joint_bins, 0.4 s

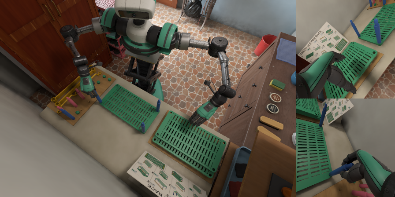R joints 89 54 -75 112 74 -64 24, 521 -112 995, 1 1 -100, 82 57 1, 15, tips 15 31 124, 24 61 125, 6 60 125, -10 43 56, -22 42 51. L joints 73 102 -62 89 121 -67 -46, 418 541 1015, 0 0 -100, -87 50 0, 96, tips 15 12 123, 21 -106 124, 4 -106 125, -13 -107 122, -28 -104 102. Torso joints 241. Base. Camera 815 385 1820, -43 -17 -89, -39 92 1

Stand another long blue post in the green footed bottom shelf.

121 130 126 130 121 135 130 0 128 128 128 128 128 128 128 128 128 128 128 128 128 128 128 128 128 128 128 128 128 128 255 128 128 128 128 128 128 128 128 128 128 128 128 128 128 128 128 128 128 128
